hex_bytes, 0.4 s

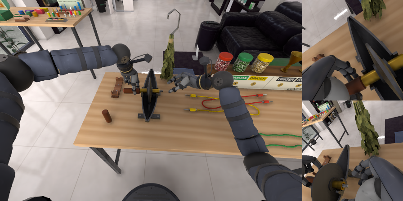R 93 430 444, -83 55 -9, 1 18 98, 37, tips 15 11 125, 15 83 125, 6 44 74, -10 40 66, -22 39 60. L -82 475 464, 8 92 -37, -2 -37 -93, 28, tips 15 -23 124, 25 -66 126, 6 -67 125, -10 -43 55, -22 -42 51. Base. Camera 588, 0 77 64, 100 0 0

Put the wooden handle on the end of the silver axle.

B1C6ED8438315BF51E8FF8008008008008008008008008008008008008008008007678BE60280080080071E7FD8808007F275380180176080180281F84580481783A800800800
